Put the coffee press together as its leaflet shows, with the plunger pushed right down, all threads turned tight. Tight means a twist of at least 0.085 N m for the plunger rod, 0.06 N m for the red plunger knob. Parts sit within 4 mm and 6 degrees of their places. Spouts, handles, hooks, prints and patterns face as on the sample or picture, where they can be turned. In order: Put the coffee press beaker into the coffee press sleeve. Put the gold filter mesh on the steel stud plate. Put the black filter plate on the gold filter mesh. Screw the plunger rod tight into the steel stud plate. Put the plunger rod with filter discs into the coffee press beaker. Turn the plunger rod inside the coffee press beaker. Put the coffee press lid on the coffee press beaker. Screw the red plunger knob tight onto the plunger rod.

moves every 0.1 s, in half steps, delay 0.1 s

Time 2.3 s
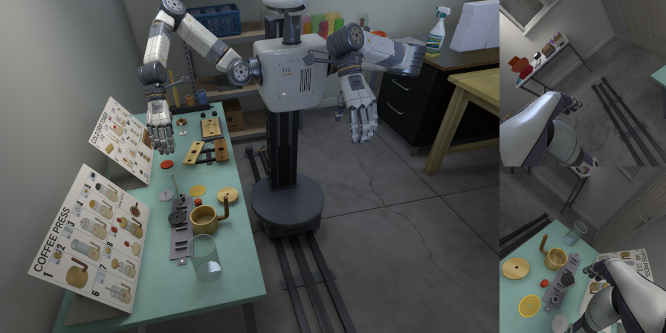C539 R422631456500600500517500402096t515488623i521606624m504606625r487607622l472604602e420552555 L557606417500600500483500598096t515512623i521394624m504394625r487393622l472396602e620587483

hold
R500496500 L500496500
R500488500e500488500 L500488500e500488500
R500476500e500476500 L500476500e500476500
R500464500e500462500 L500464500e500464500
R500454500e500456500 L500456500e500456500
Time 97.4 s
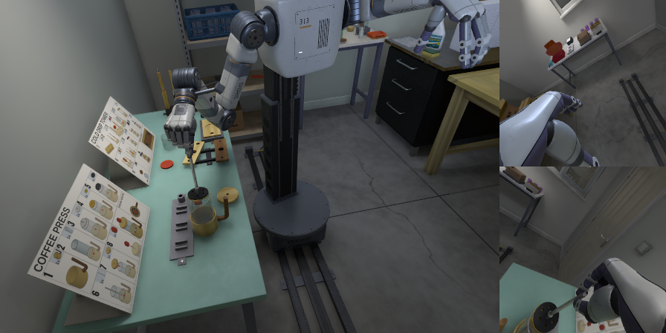C539 R447618417497595468492467406000t515537624i518555625m507545563r490543556l478542551e460640510 L599558409500600500458500591096t515512623i521394624m504394625r487393622l472396602e642539488

R501514503
R499514504
R501514503
R501512503
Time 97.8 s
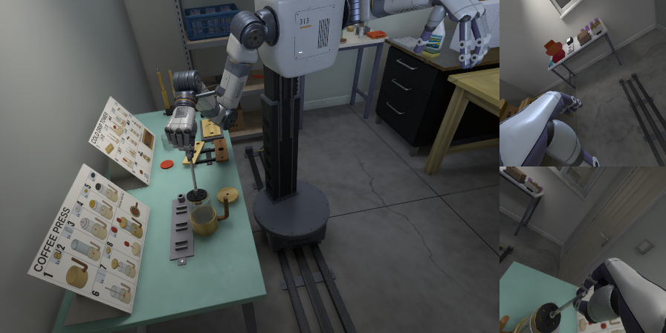C539 R447620418497595468492467406000t515537624i517556626m507545563r490543556l478542551e462640511 L599558409500600500458500591096t515512623i521394624m504394625r487393622l472396602e642539488

R499508504
R500504507
R501500510
R501500513
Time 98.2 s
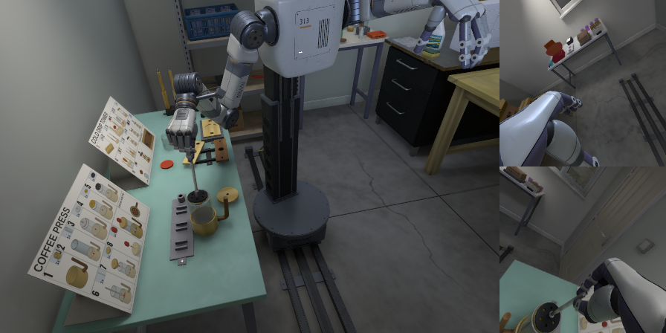C539 R447622418497595467492467406000t515537624i517556626m507545563r490543556l478542551e463641513 L599558409500600500458500591096t515512623i521394624m504394625r487393622l472396602e642539488

R501504513
R502506508
R501510503
R500510500
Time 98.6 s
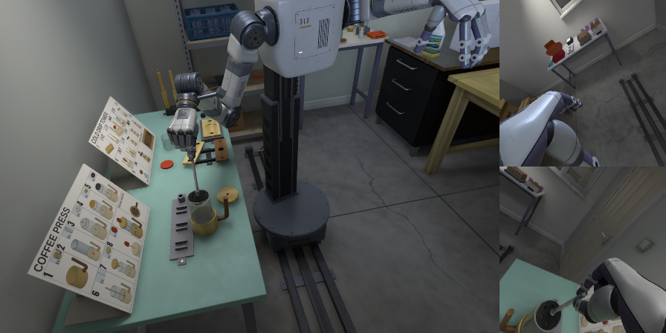C539 R447623420497595467492467406000t515537624i517556625m507545563r490543556l478542551e464641516 L599558409500600500458500591096t515512623i521394624m504394625r487393622l472396602e642539488

R500510500
R500506500
R499504502
hold
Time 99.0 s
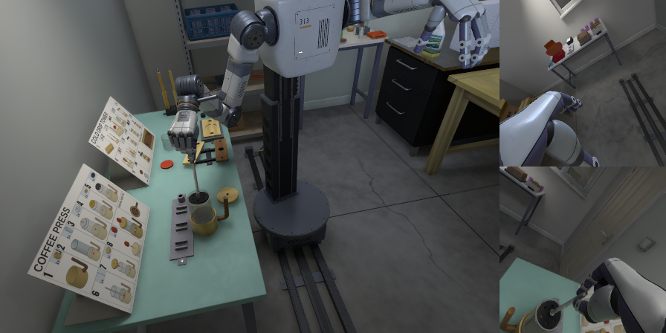C539 R447625420497595467492467406000t515537624i517556625m507545563r490543556l478542551e465641517 L599558409500600500458500591096t515512623i521394624m504394625r487393622l472396602e642539488

hold
hold
R501504491507500500500
R500510481517500499500
R499518468526500498500
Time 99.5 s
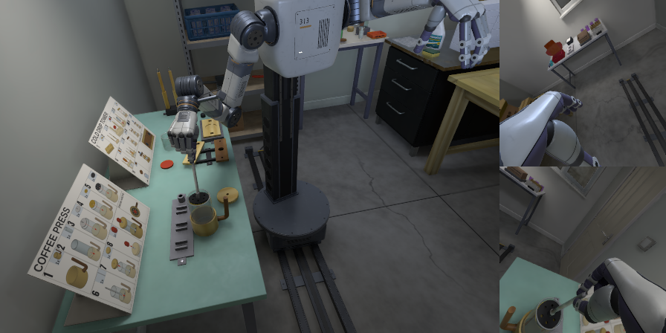C539 R447625420497595469492469405000t515537624i517556625m507545563r490543556l478542551e465641517 L599558409500600500458500591096t515512623i521394624m504394625r487393622l472396602e642539488

R499526466528500497500
R499536466533500498500
R500544471533500498500
R499554480526500498500
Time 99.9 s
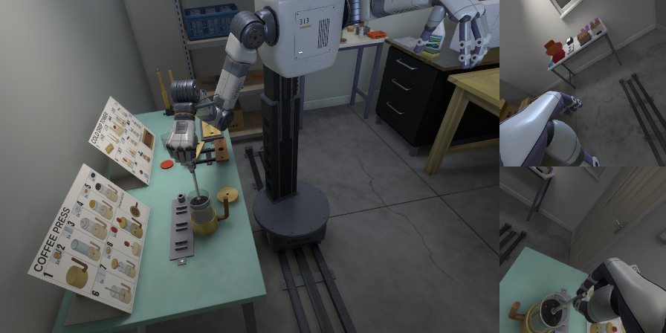C539 R447631414499599487491487401000t515537624i517556625m507545563r490543556l478542551e457638506 L599558408500600500458500591096t515512623i521394624m504394625r487393622l472396602e642539488

R499562490514500500500
R499568497
R500568500
R502554501500500500500
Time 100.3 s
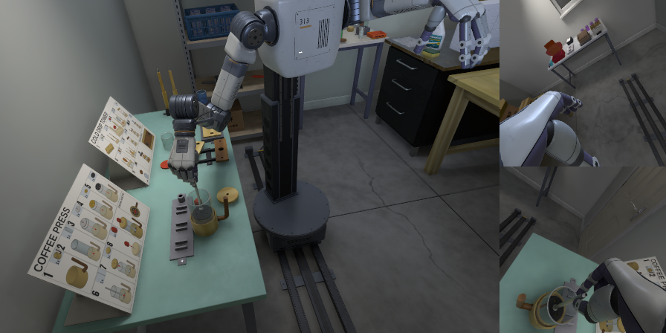C539 R446643412500600500491500400000t516537624i517555625m507545563r490543556l478542551e456638505 L599558408500600500458500591096t515512623i521394624m504394625r487393622l472396602e642539488

R502544501
R500530500
R500522500
R500510500
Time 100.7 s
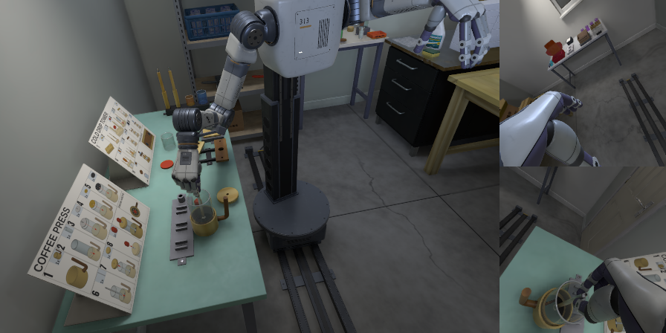C539 R447652412500600500491500400000t516537624i517555625m507545563r490543556l478542551e459640509 L599558409500600500458500591096t515512623i521394624m504394625r487393622l472396602e642539488

hold
hold
hold
Rt501509497i501490496
R500496500t500503499i500497499
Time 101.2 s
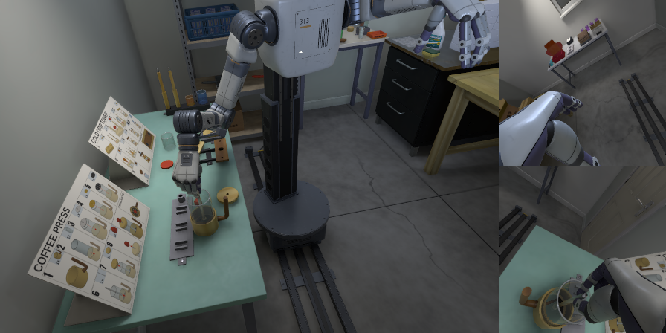C539 R447653412500600500491500400000t516537624i516555625m507545563r490543556l478542551e460640509 L599558409500600500458500591096t515512623i521394624m504394625r487393622l472396602e642539488

R499480502t500499500i500501500
R500460500t500497500i500503500e495496482
R500450500t500496500i500504500
R501454498
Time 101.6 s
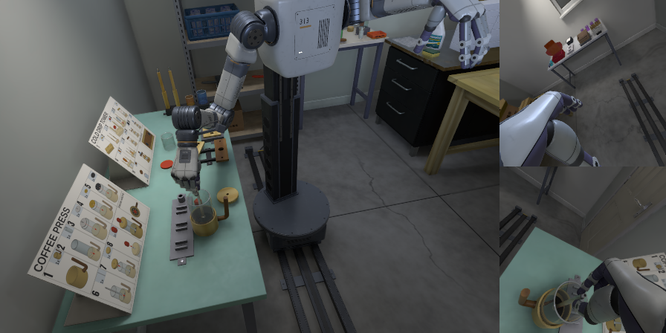C539 R446648412500600500491500400002t515535624i516558625m507545563r490543556l478542551e459639508 L599558409500600500458500591096t515512623i521394624m504394625r487393622l472396602e642539488

R500474500i500503500m500499503r500498502l500499502
Rm500500504r500499504l501498503
Ri499501500m500499508r500498507l501498506
Rl500500504
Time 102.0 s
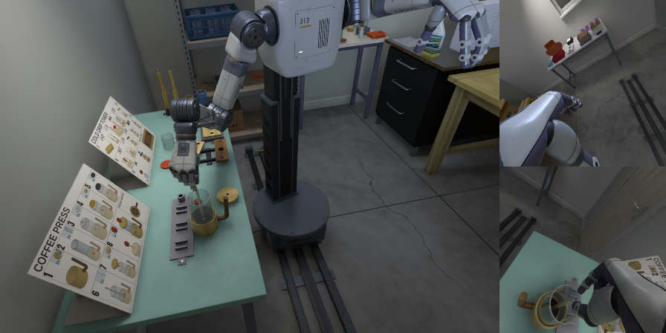C539 R447644412500600500491500400005t515532624i516561625m507544566r490542559l478540554e457638505 L599558409500600500458500591096t515512623i521394624m504394625r487393622l472396602e642539488

Rm499501504r500500504l500500503
Rt500498501i500502501r500501501
Rt499489502i500513502m499501511
Rt499474502i503528502m499508533r500500501
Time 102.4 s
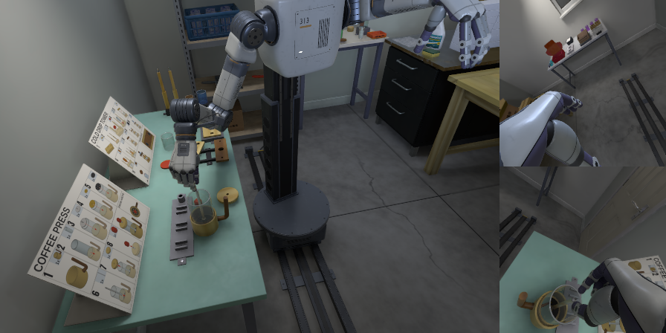C539 R447644412500600500491500400008t515531625i515563626m506545572r490542563l478540558e457638505 L599558409500600500458500591096t515512623i521394624m504394625r487393622l472396602e642539488

Rt500464499i506535499m499536549l501500501
Rt501467497i506529497m500559540
Ri506517496m501546519r500499501l500500501
Rm501526502r500499501l500499501
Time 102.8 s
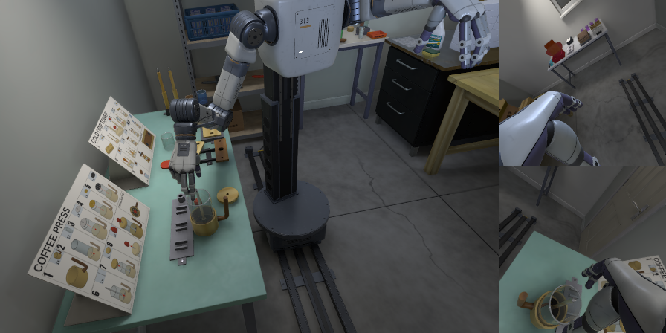C539 R446644412500600500491500400088t515492624i521602626m505589625r490541564l479540558e457638505 L599558409500600500458500591096t515512623i521394624m504394625r487393622l472396602e642539488

Rm501511499r500499501
Rt500499500
Ri500503499r500500501
hold
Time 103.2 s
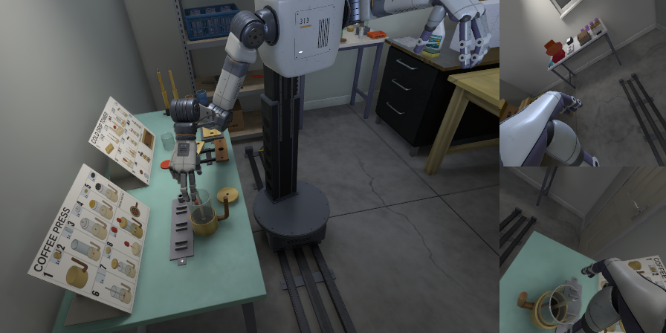C539 R446644412500600500491500400096t515487623i524603625m506606625r490540565l479539559e458638505 L599558409500600500458500591096t515512623i521394624m504394625r487393622l472396602e642539488

R500500500500482500500t500512501i500489500m500487500
R500500500500452500500t500513501
R500500500500426500500t500513501i500489500m500488500
R497500501501416498500i500489499m500488500
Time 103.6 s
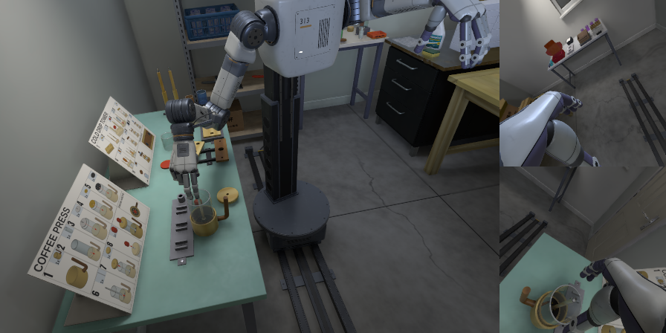C539 R447644412499600500511500401081t515498624i524593625m506595625r490540566l479539559e455637505 L599558409500600500458500591096t515512623i521394624m504394625r487393622l472396602e642539488

R497500501502430494500i500488500m500488500
R497500498504458486500i500488500m500488500
R498502496510480478500t500503498i500488500m500488500
R498504496516488472500t500509499i500488500m500488500e492490461
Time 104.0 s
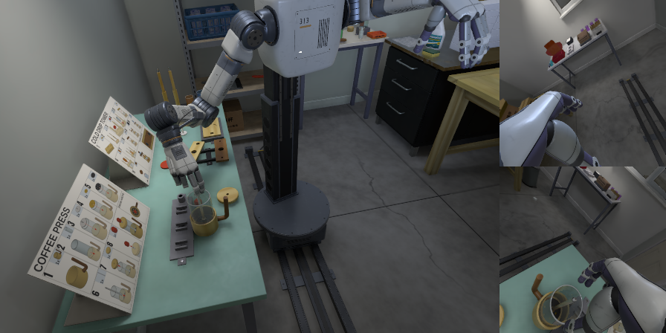C539 R446644412505600503550500413061t515504625i524579625m506580625r490540566l479539559e444631503 L599558409500600500458500591096t515512623i521394624m504394625r487393622l472396602e642539488

R495506497520486470500t500511500i500488500m500488500
R493506496521486468500t499512500i500495500m500490500
R493506496522486467500t500512500i500495500m500495500e477474459
R494506494524486468500t500511500m500497500e464460464
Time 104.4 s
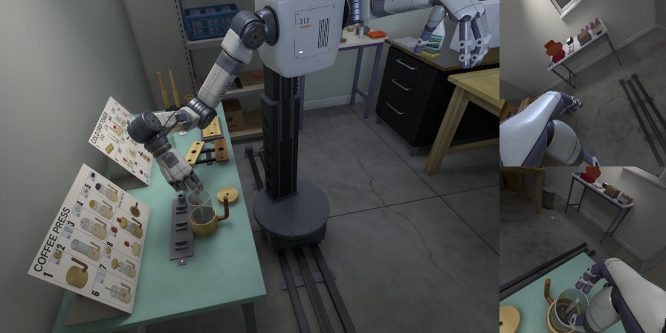C539 R446645412524595517557500418035t515517624i524567625m506566625r490540566l479539559e442628495 L599558409500600500458500591096t515512623i521394624m504394625r487393622l472396602e642539488

R494508494524486470500t500511500i500498500e454450468
R494506494524486470500t500509498i499494498m500494498r500500499e460450462
R496508495524486470500t500503500i500499500m501500500r500499500e468452457
R497508493526486472500t501509498i500496499m500496499r500500499l500500499e474448452
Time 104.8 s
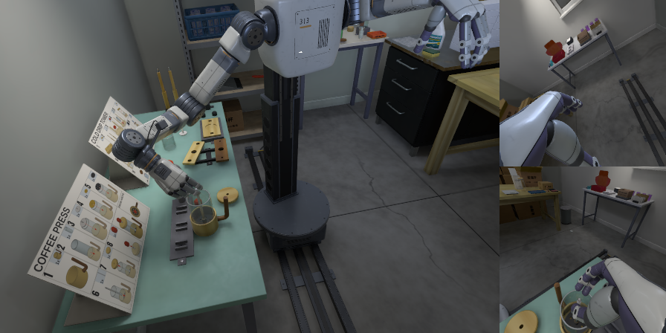C539 R446646412541584535565500424017t515529623i523562624m506562624r490540566l479539559e435619488 L599558409500600500458500591096t515512623i521394624m504394625r487393622l472396602e642539488

R497510493528488473500t502520494i499492498m499492497r500500497l501500498e480448446
R496510495528488473500t500499501i500503501m500502501r500500501l500500501e494454436
R495514497522490478500l500500501e506468440
R497520498514492485500r500500502e514482449
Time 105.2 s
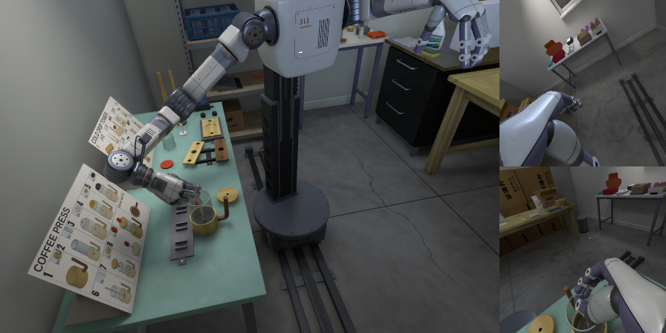C539 R446647411552567554572500430007t516538622i523560625m506560624r490540565l479539559e431610477 L599558409500600500458500591096t515512623i521394624m504394625r487393622l472396602e642539488

R500526500507496493500t499495501
R502528501
R500522500
R500512500500500500500
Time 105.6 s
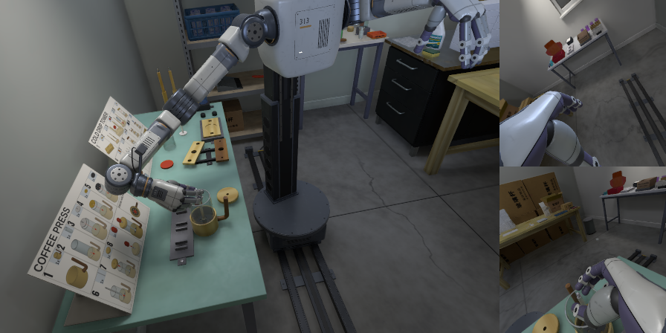C539 R446652411553562558574500432020t515529624i523564626m507564625r490540566l478539559e434608469 L599558409500600500458500591096t515512623i521394624m504394625r487393622l472396602e642539488

hold
R500502500
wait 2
R500502500t500506500i500494500m500495500
hold
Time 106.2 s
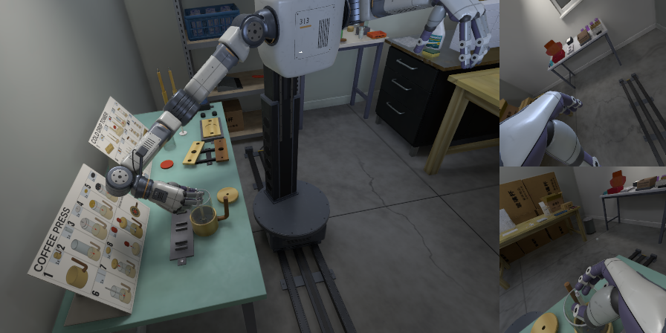C539 R446653411553562558574500432020t515529624i523564626m507564625r490540566l478539559e435608468 L599558409500600500458500591096t515512623i521394624m504394625r487393622l472396602e642539488

R500502500t500506500i500493500m500494500
Rt500505500i500493500m500494500
Rt500505500i500493500m500494500
Rt500503500i500494500m500496500
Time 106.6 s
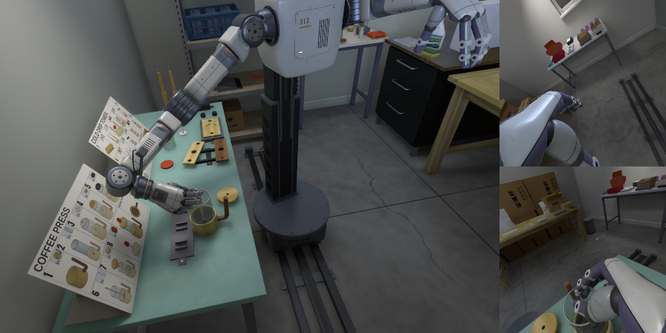C539 R446653411553562558574500432006t515536625i524557626m507557626r490540566l478539559e435608468 L599558409500600500458500591096t515512623i521394624m504394625r487393622l472396602e642539488

Rt501513495i499493497m499494497r500500499l501500499
R500502500t503526488i497488494m499489493r500500497l501500497
R500506500t505535481i496484491m498485490
R500508500r500500497l501500497
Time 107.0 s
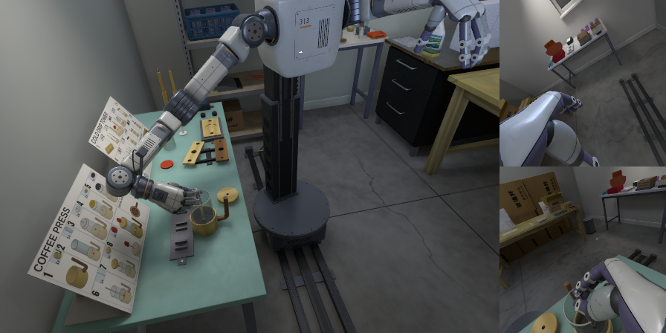C539 R446653411553562558574500432001t515538624i524553626m506554625r490540565l479539558e435608468 L599558409500600500458500591096t515512623i521394624m504394625r487393622l472396602e642539488

R500510500t504533483i494484493m497484492r500500497l501501497
R500512500500502500500r500500497
R499516502500516500500i494483492r500500497l500500498
R495524504502532501500r500500497l500500498
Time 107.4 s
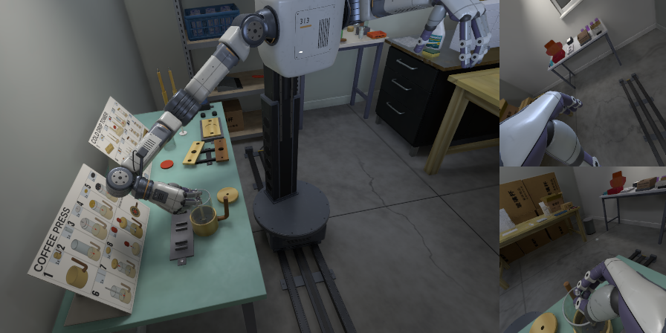C539 R446653411554562557574499432000t515539624i520554626m503554625r490540561l480540555e435608468 L600558409500600500458500591096t515512623i521394624m504394625r487393622l472396602e642539488

R494526506504542501500
R493526507504544501500
R494526508504544501500r499501498l500501499
R494524508503544502500
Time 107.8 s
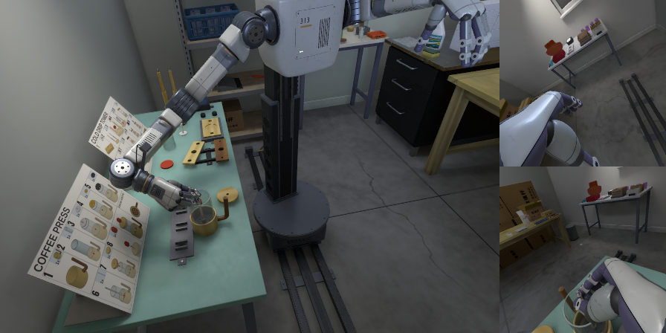C539 R446653411566562543556498417000t515537624i517553625m502553624r491540558l479540553e432613481 L600558410500600500458500591096t515512623i521394624m504394625r487393622l472396602e642539488

R494524508504544501500
R494524508504546501500r500502499l500501499
R496524509504546501500
R496524509504544501500
